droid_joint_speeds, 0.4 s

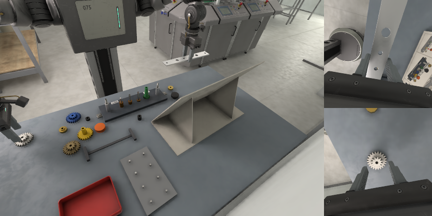R joints 120 58 -133 106 -70 10 -136, 470 -460 904, 0 0 -100, 100 0 0, 52. L joints 129 47 -122 127 -74 20 75, 428 327 997, 0 0 -100, 100 0 0, 39. Torso joints 681. Base. Camera 1010 -214 1401, -57 40 -71, 52 85 6

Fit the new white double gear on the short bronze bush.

[-0.03, 0.00, 0.01, 0.00, 0.01, -0.02, 0.08, 0.53, 0.00, 0.00, 0.00, 0.00, 0.00, 0.00, 0.00, 0.74, 0.000, 0.000, 0.000, 0.000]
